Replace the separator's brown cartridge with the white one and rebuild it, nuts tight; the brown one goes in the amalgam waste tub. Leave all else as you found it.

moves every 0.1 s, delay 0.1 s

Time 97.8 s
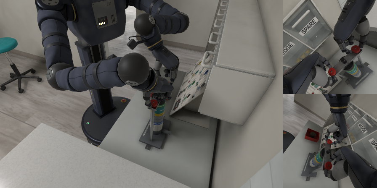C543 R510605349500600500566500575013t515527625i515567626m506543574r490540566l479539559e433587361 L521605377501600500416500554013t515473625i516433626m506457574r490460566l479461560e544576456

Rt501504499i501495499 Lt500497499i500506498
Rt501511497i502488497m500500498r500500499l500501499 Lt500490497i501513496m500500498r500500498l500499498
Rt502519494i503482494m500500497r500500497l501500497 Lt501482494i503519493m500500497r500500497l501500497
Rt502521493i503479493m500500497 Lt502480494i504520493l501499497
Rm500500497r500500497l501500497 Lt502480494i503521493m500500497r500500497l501499497e502494500
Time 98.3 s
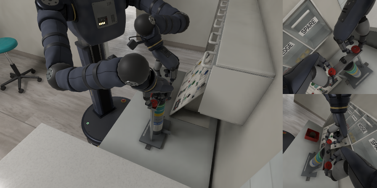C543 R510605349500600500566500575010t515529624i516565625m507544572r490540564l479539558e433587361 L522605377500600500416500555010t515472624i515436626m507456572r490460564l479461558e544576456

Rm500500497r500500497l500500497 Lm500500497r500500497
R500500500499513500500m500500497 L499500500500513500500m500500497l500500498e510495509
R500500500499535501500m500500497r500500497l500500498 L500500500500535501500m500500497r500500497l500500498
R499500500500549501500m500500497r500500497l500501498 L500500501500549501500
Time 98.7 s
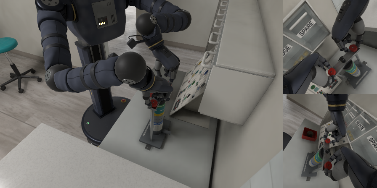C543 R510605349500600500577500564010t515529624i515565625m507544568r491540560l479539554e431589361 L521605377501600500426500567010t515471624i515436626m507456569r490460561l479460555e546574458

R499500500500553500500 L499500501500553500500m500500497r500499497l500499498
R500500500499552499500m500500497r499501498l500501498 L499500501500553500500
R500500500499550500500 L499500501500550501500i504521492m500500497r500499498l500499498
R500500500500542500500t501513496i502487496r500501499 L500500501499542501500t499488497i502514496m500500499l500500499
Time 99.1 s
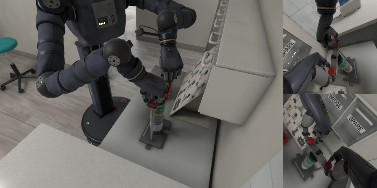C543 R510605349500600500599500490010t515529624i515565625m507544565r490541558l479540552e420597362 L522605377501600501496499600010t517471624i515436626m507456566r490459558l478459553e555575470

R500500500500523499500t500503499i501497499m500500501r501500500l500500501 L500500501499523501500t500497499i501504499m500500501r500500501l500500501
R499499500500501500500t500499500i500501500m500500502r501499501 L499500501500501501500t500501500i500499500e498507500
R499500500500476501500t500498500i500503500r500499501 L499500500501476500500t499503500i500498500e496507497
R500500500500457501500t500497500i500503500 L499500500501458500500t499504500i500497500
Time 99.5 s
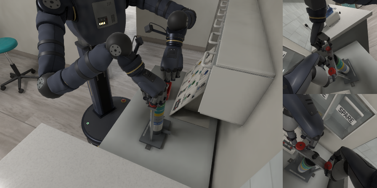C543 R510605349500600500595500469012t515528624i515566625m507544566r491540558l478540552e419599363 L522605377500600500516500599012t517472624i515433626m507456566r490459559l478459553e556577473

R500500500501449500500t500495500i500505500m500500501r500500501 L499500500500449500500t499506500i500495500m500500501r500501501l500501501
R500499500501447499500i500505500m500500504r500500502l501499503 L500500500500446500500t499506500i500495499m500501503r500500502l500500502
R500499500501446499500m500500506r499501504l500499504 L500500500500446500500t499503500m500502504r500500504l500500502
R500500500501450499500i500501500m499500506r499500504l500499503 L500500500500449499500i500499499m499500506l500500502e477486467
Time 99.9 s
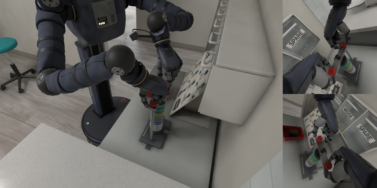C543 R509605349499600500589501545020t515523624i515572625m507543568r491540559l479540554e423593361 L521605377499600500443499582020t516478624i515428626m507457568r490459560l478459554e551577466

R500500501500469500500i501497500 L500499500500468499500i500501500r500499503
R499500502500489500500r500500502l500500502 L500498500500489499500m500499503r500500502l500500502
Ri500497500m500500501r500500502 Lm500499502r500500502
Rt500504500i500495500m500500501r500500503l501500503 Lt499496500i500504500r500501502l501501503
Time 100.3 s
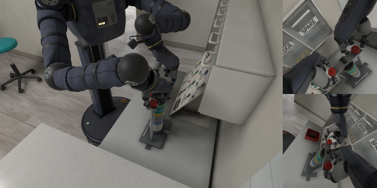C543 R509605350500600501566500575020t515522624i515572626m506543573r490540563l478539557e432587360 L521605377500600499416500555021t516478624i515428625m506457573r490459564l478459557e545574457

R501500499t500505500i500494500 Li500505500e501493499
Ri500494500 Lt499496500i500505500
Rt500504500i500494500 Lt500496500i500505500
Rt499500500i500498500 Lt500496500i500505500
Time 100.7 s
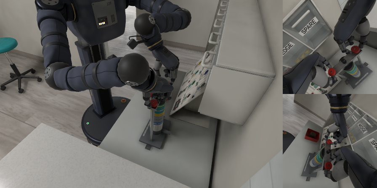C543 R510605349500600501566499575014t515526624i515567626m506543574r490540566l479539560e432586360 L521605377500600500416500555015t515474624i515432625m506456574r490460566l479461559e545572457

Rt500507498i501491497m500500499r500500499l500500499 Lt500496500i500501500
Rt501515496i502484495m500500497r500500497l500500497 Lt501494499i501507498m500500499
Rt502520494i503480493 Lt501487496i502515495m500500497r500500497l500500498
Rm500500497r500500497 Lt502481494i503521493
Rt501519494i503480493m500500497r500500497l501501497 Lm500500497l501500497e502493500
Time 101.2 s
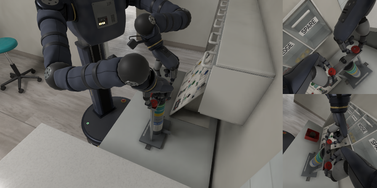C543 R510605349500600501566500575011t515528624i515565625m506543571r490540563l479539557e432586360 L521605377500600500416500555012t515472624i515435625m506456572r490460564l479460558e545572457

R499500500499504500500m500500497 L500500500500504500500t502480494m500500497r500500497
R499500500499523500500m500500497r500500497 L500500500500523500500t502487496i502514496m500500497l501499498e515496516
R500500500500543501500t502519494m500500497r500501497l500500498 L499500501500543500500t501492498i501508498m500500497r500500497l500500498
R500500499500553500500 L499500501500552500500t500491498i502509498m500500497r500500497l500500498
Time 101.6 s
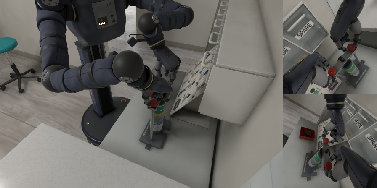C543 R510605349500600500582500557010t514529624i515565625m506543567r490540560l479540554e428589360 L521605377500600500432500573011t517472624i515435625m506456569r491460561l479460555e548570460

R500500499499554500500t504519494i503481494m500500497r500501497l500500498 L500500500500554500500t497490498i502512497m500500497l500500498
R499500499500551500500e487514505 L499500500500552500500t497489497i503515496m500500497r499499497l500499498
R499500499500548499500 L499500500499549501500t496486496i503518495m500500497l500499498
R500499500500533499500m500501498r500501499l500501499 L499500500499534501500t495485495i503520493
